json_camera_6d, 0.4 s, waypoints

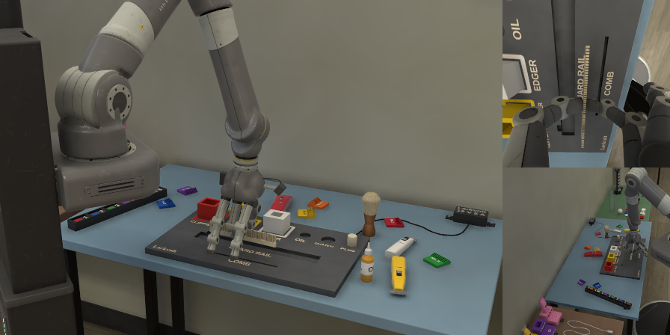R -22 165 1530, -5 94 33, -42 28 -87, 0, tips 0 -16 158, 30 105 171, 0 8 160, -30 106 171. Base. Camera 732, 0 -94 -33
{"arm": {"position": [-0.022, 0.165, 1.530], "rotation": [0.908, 0.179, -0.379, -0.416, 0.280, -0.865], "gripper": 0.000, "thumb": [0.000, -0.016, 0.158], "index": [0.030, 0.105, 0.171], "middle": [0.000, 0.008, 0.160], "ring": [-0.030, 0.106, 0.171]}, "base": [0.000, 0.000, 0.000]}

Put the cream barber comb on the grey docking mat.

{"arm": {"position": [-0.022, 0.199, 1.501], "rotation": [0.904, 0.191, -0.383, -0.424, 0.265, -0.866], "gripper": 0.000, "thumb": [0.000, -0.014, 0.157], "index": [0.030, 0.105, 0.170], "middle": [0.000, 0.003, 0.157], "ring": [-0.030, 0.106, 0.171]}, "base": [0.000, 0.000, 0.000]}
